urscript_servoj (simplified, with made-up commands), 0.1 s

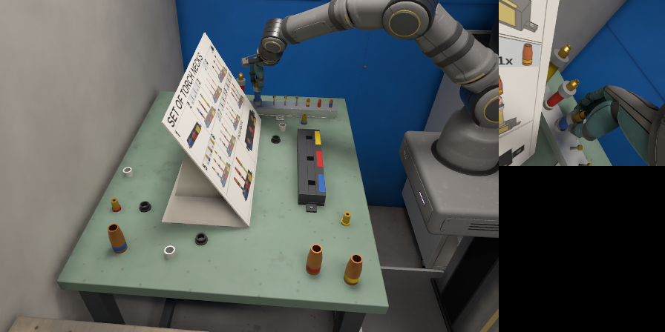R joints 3 45 -26 76 -16 39 62, 565 -269 92, 0 0 -100, 33 -94 0, 18, tips 12 23 104, 21 55 105, 5 53 104. Torso joints 568. Base. Camera 514 737 627, 6 -76 -64, -100 -7 0
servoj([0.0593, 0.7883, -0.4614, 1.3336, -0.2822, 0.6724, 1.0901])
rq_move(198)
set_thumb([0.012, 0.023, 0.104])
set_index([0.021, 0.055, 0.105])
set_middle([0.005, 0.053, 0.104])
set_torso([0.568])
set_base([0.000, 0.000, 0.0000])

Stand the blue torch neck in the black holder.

servoj([0.0060, 0.6915, -0.4804, 1.3865, -0.3015, 0.7235, 1.0948])
rq_move(245)
set_thumb([0.014, 0.040, 0.099])
set_index([0.018, 0.045, 0.102])
set_middle([0.004, 0.046, 0.102])
